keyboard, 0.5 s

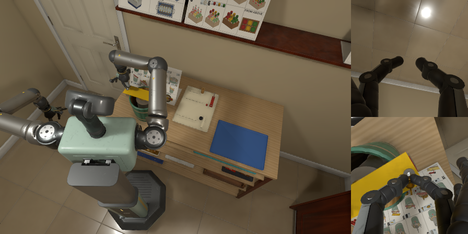R -321 1052 907, -6 100 6, -70 -8 71, 0, tips 0 -9 144, 23 78 145, 0 7 146, -23 82 144. L -849 1275 753, -1 100 1, -16 1 -99, 19, tips 0 19 145, 23 -102 129, 0 -17 147, -23 -103 129. Base. Camera 1327, 2 85 53, 100 -3 0

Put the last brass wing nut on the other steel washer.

R> a1 f2 s1
